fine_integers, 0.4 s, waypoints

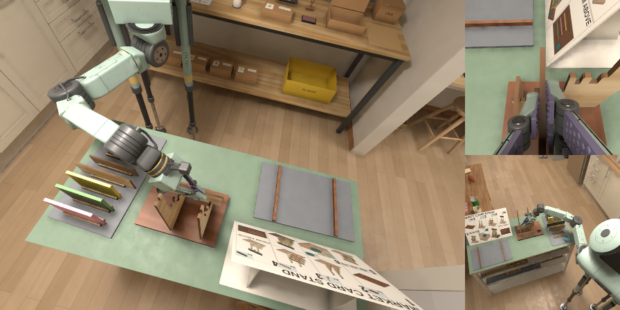R 842 139 150, 27 61 -74, 91 -41 0, 5. Base. Camera 1077 134 762, -49 17 -85, 16 98 10
84248,13893,15009,-21932,-14255,-8393,513,0,0,0

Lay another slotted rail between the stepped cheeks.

84280,13821,13033,-21939,-14265,-8381,2,37,-46,0
